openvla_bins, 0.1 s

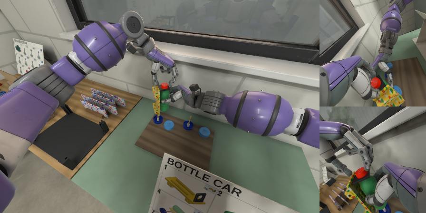R 23 -42 544, -85 26 46, 17 -68 71, 41, tips 16 19 124, 21 74 125, 4 75 125, -13 71 121. L 18 -101 490, 1 72 69, -100 7 -6, 41, tips 15 -19 124, 24 -75 125, 6 -75 126, -10 -40 63. Base. Camera 565, 0 -71 -71

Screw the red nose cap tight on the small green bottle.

128 128 128 128 136 135 69 128 128 128 128 128 128 128 128 128 128 128 128 128 128 129 128 101 102 109 128 128 128 128 128 128 128 128 128 128 128 128 128 128 128
